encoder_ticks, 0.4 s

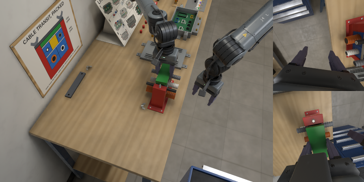R joints 3 -5 -25 95 -3 -95 -141, 421 -25 175, 6 9 -99, 19 98 10, 49. L joints 67 22 -105 70 -60 -12 -78, 490 151 120, 0 0 -100, -58 -81 0, 70. Torso joints 784. Base. Camera 1047 -57 894, -57 -9 -81, -15 99 0
2080,1989,1759,3129,2017,971,447,49,2807,2293,851,2839,1362,1912,1162,70,784,0,0,2048

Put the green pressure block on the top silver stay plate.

2082,1980,1770,3108,2013,972,442,40,2807,2293,851,2839,1362,1911,1162,70,784,0,0,2048
